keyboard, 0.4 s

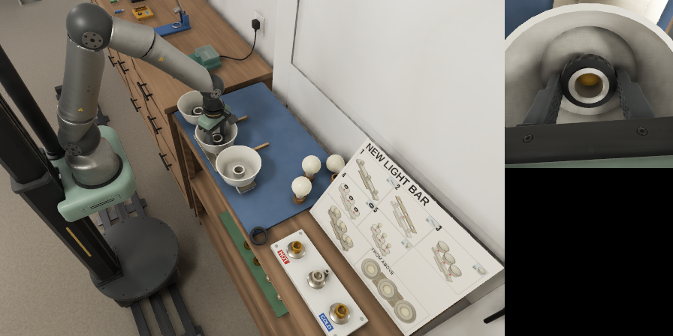R -118 892 840, 0 100 0, -62 0 -79, 53. Base. Camera 953, 0 78 62, 100 -1 0

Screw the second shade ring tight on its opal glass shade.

> f1 e30 x9
